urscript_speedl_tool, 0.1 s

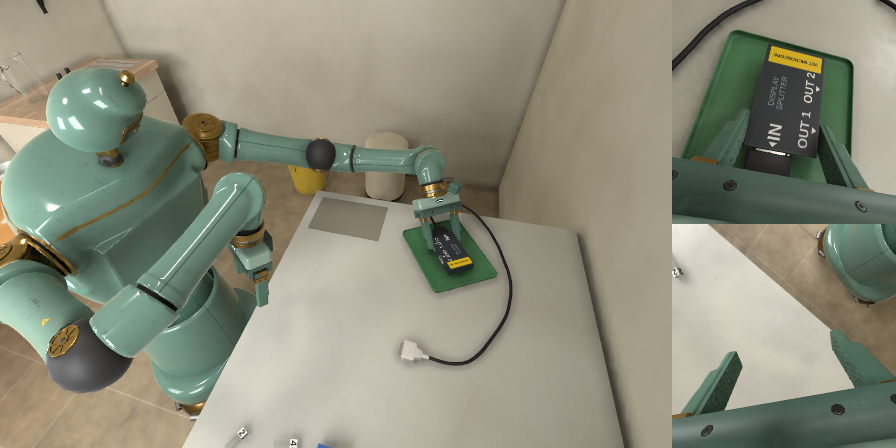R -208 562 392, -13 98 -14, -57 4 82, 92. L 237 685 587, 17 73 -66, -97 0 -26, 66. Camera 718, -5 72 70, 100 7 0

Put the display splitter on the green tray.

speedl(in_tool([0.000, 0.000, 0.000, 0.00, 0.00, 0.00]), a=5) # right
rq_move(42) # right
speedl(in_tool([-0.014, 0.001, 0.014, 0.00, 0.00, 0.00]), a=5) # left
rq_move(125) # left
